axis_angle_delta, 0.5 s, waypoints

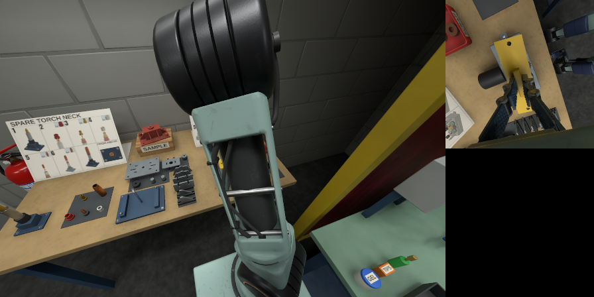R 422 -97 1000, 0 1 -100, -99 13 0, 13. Base. Camera 0 110 1479, 71 -22 -67, -29 -96 0

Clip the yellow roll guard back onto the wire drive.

position: 0.0 -0.8 -0.6; rotation: -0.03 -0.01 1.00 8.2; gripper: 0.0
base: 0.0 0.0 0.0
